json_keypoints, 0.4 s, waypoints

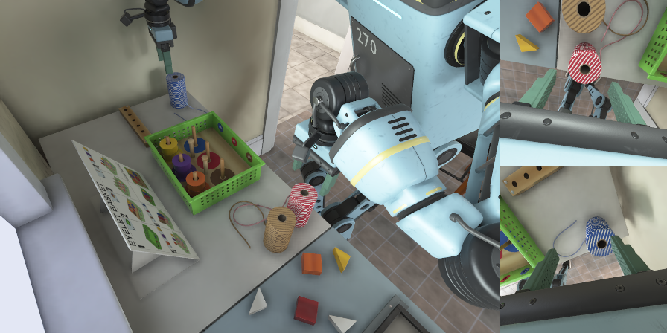R 610 -321 869, 1 0 -100, 19 -98 0, 77. L 332 207 860, 0 1 -100, 36 -93 -1, 77. Base. Camera 587 546 1327, -21 -63 -75, -97 25 6
{"right": {"points": [608.2, -321.4, 988.6, 600.3, -273.3, 868.7, 619.1, -368.8, 868.6]}, "left": {"points": [331.3, 205.5, 979.6, 349.0, 161.5, 859.3, 314.7, 251.8, 860.0]}, "base": [0.0, 0.0, 0.000]}

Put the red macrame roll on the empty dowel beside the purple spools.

{"right": {"points": [608.3, -321.5, 988.4, 600.4, -273.4, 868.5, 619.2, -368.9, 868.4]}, "left": {"points": [330.9, 203.1, 894.4, 348.6, 159.1, 774.0, 314.3, 249.4, 774.7]}}
